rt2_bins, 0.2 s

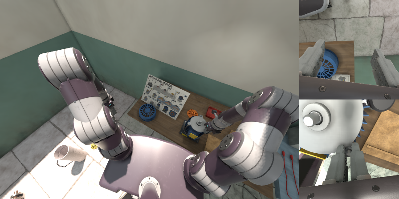R 337 -314 197, 0 0 -100, 30 -95 0, 12. L 269 378 297, 1 0 -100, 47 88 0, 80. Base. Camera 11 20 914, 55 16 -82, 27 -96 0

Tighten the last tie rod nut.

0 128 128 128 128 128 129 182 128 128 128 128 128 128 38 128 128 128
